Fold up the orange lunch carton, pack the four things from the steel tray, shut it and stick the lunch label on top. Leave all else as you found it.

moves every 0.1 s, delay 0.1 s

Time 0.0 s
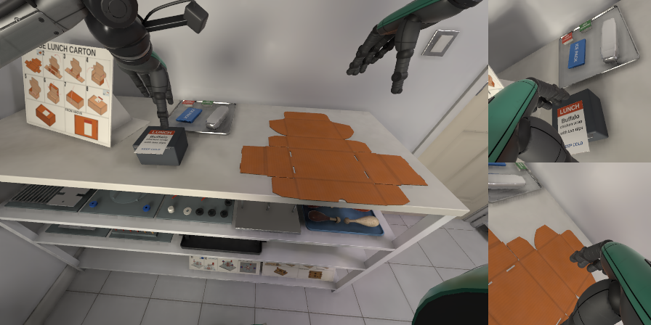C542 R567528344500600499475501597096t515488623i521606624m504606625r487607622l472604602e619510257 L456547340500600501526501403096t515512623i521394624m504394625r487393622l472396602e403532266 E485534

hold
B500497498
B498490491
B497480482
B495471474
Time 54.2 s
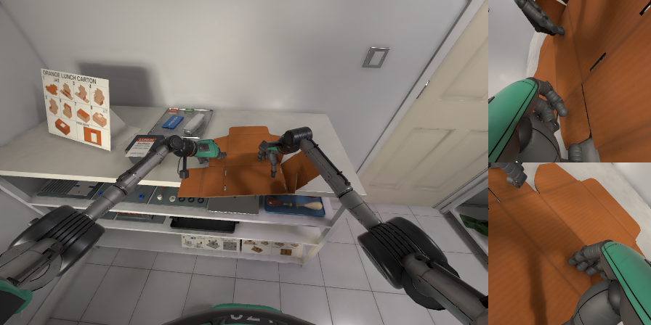C545 R522628371493599491461505592089t515495624i522599626m504598625r488600622l472598605e569587277 L465632385499588547404512476023t517481608i517428608m506456574r490460566l479461560e417583280 E503543

L501499500
Rm500505501 L501495500t504497500
L503491501t502497499
Rm500506501 L505487501t500496498
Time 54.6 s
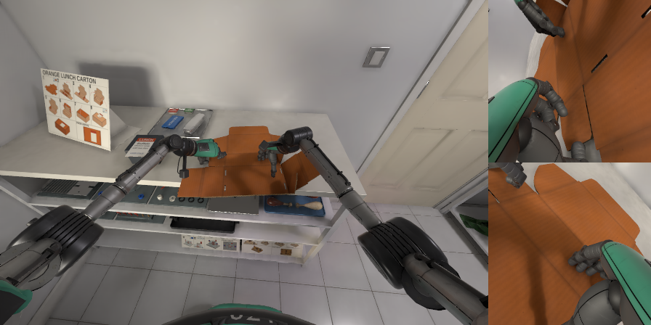C545 R522628371493599491461505592089t515495624i522599626m504597625r488600622l472598605e569587277 L465631384499588547404512476023t521481608i517428608m506456574r490460566l479461560e417583280 E503543

Rm500507501 L508485501t499496498
L512484502t498495498
L514484502t498494498
Rm500506500 L511490502t498496498
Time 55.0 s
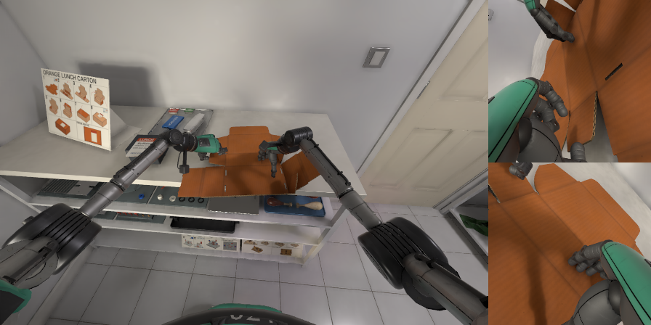C545 R522628371493599491461505592089t515495624i522599626m504599626r488600622l472598605e570587277 L468624384500588547404512476022t519480607i517428608m506456574r490460566l479461560e416582281 E503543

Lt498501500
L500500502
hold
hold
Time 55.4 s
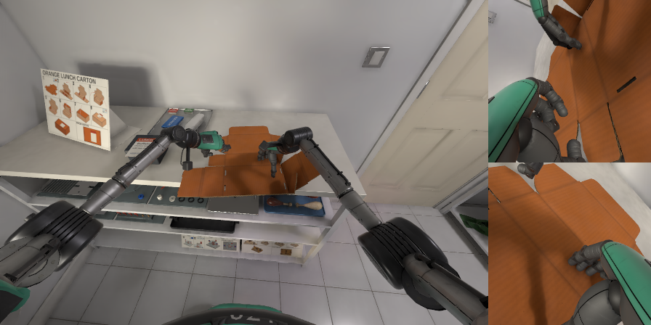C545 R522628371493599491461505592090t515495624i522599626m504600625r488600622l472598605e569587277 L470622384500588547404512476020t517477606i517428608m506456574r490460566l479461560e416581281 E503543

Rm499506500
L500502502
L500502503
Rm499505501
hold
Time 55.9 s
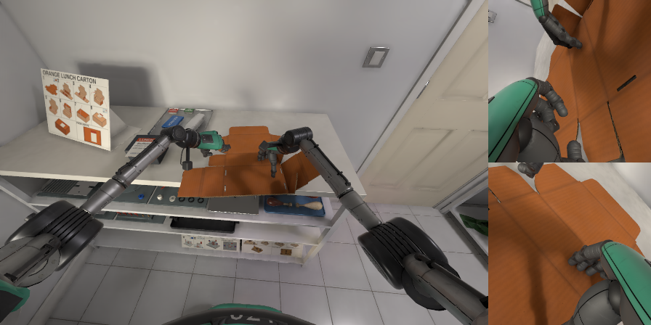C545 R522628370493599491461505592090t515495624i522599626m504600625r488600622l472598605e569587277 L470622385500588547404512476021t517478606i517428608m506456574r490460566l479461560e416581282 E503543

hold
L487505502
L474508502
L473509501
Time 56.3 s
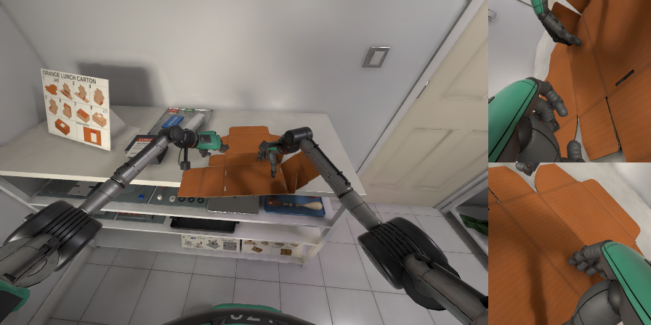C545 R521628370493599491461505592090t515495624i522599626m504599625r488600622l472598605e569587277 L465623385500588547404512476021t517478606i517428608m506456574r490460566l479461560e415581281 E503543

L480507501
L490504502
hold
hold
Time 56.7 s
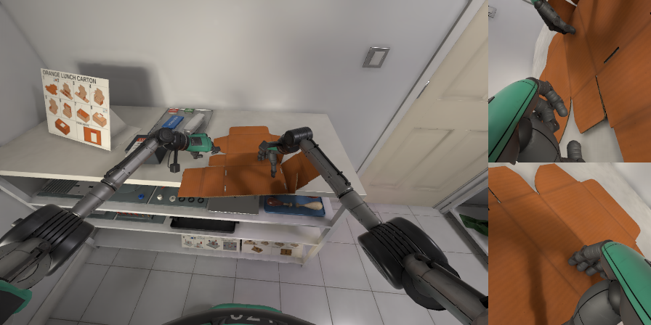C545 R522628371493599491461505592090t515495624i522599626m504599625r488600622l472598605e569587277 L460625385500588547404513476021t517478606i517428608m506456574r490460566l479461560e413581279 E503543

hold
L502509503
L504518505
L506522506
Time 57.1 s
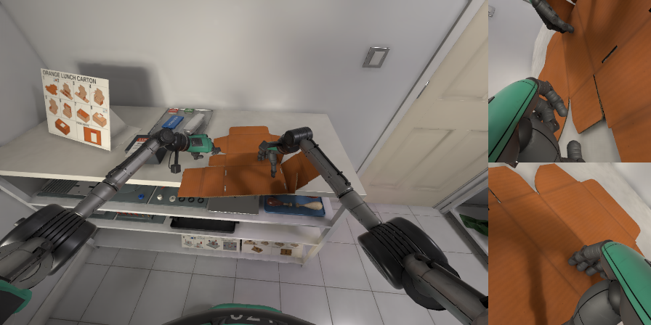C545 R522628371493599491461505592090t515495624i522599626m504599625r488600622l472598605e569587277 L460627385500588547404512476021t517478606i517428608m506456574r490460566l479461560e414581280 E503543

L506521506
L504519505
L501519502
L500519501
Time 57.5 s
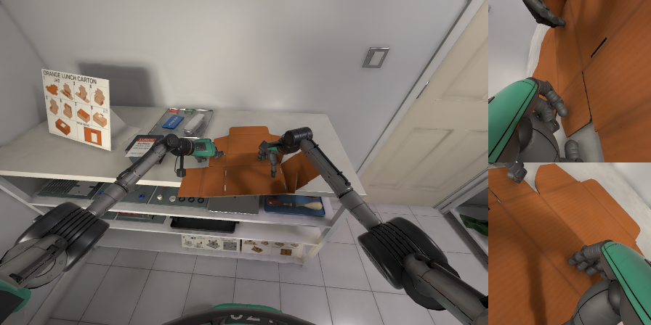C545 R522628371493599491461505592090t515495624i522599626m504601625r488600622l472598605e569587277 L462633388500588548404513476019t515477604i517428608m506456574r490460566l479461560e419583282 E503543

Rm500503501 Lt502502503i500499500
Lt503503503
Rm501501501 Lt503503504
L501517500t504504504
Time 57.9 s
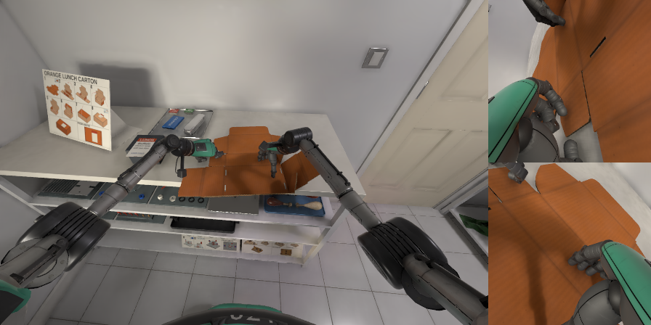C545 R522628371493599491461505592091t515495624i522599626m503602625r488600622l472598605e569587278 L462633388499588548404513476019t515476604i517428607m506456574r490460566l479461560e419583283 E503543

Rm501501501 L503511497i500500501
R500510502m501500501 L506504493t505505505e492502494
L507503494e493501496
L507504497t507503503
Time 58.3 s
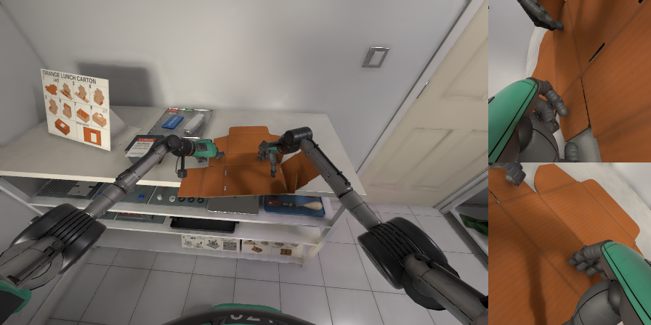C545 R521628371493599492461505592089t515495624i522599626m505598625r488600622l472598605e569587277 L463632385499588547404512476022t514479607i517428608m506456574r490460566l479461560e417582280 E503543

L506505499t507502502
L506506500t508501502
Rm500503501 L504506500t508500501
L503506500
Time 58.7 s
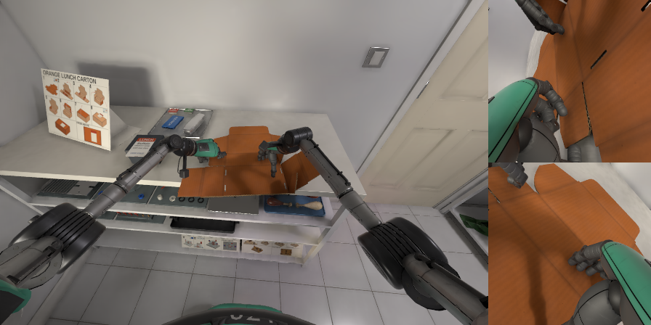C545 R522628371493599492461505592090t515495624i522599626m504599625r488600622l472598605e569587277 L465632385499588548404512476024t515481608i517428608m506456574r490460566l479461560e417582281 E503543

L502504500t507498500
Rm499503501 L502500500
L502496500t505497500
L502492501t503497499
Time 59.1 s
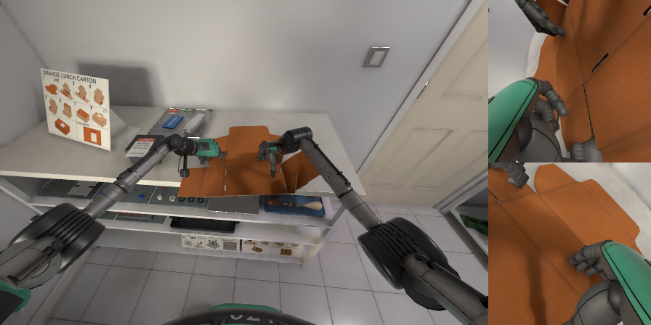C545 R521628371493599492461505592089t515495624i522599626m504599625r488600622l472598605e569587277 L466631385499588547404512476024t520481608i517428608m506456574r490460566l479461560e417582281 E503543

L504487501t501496499
Rm500504501 L508484501t500496498
L512482502t499495498
L514483502t498494498
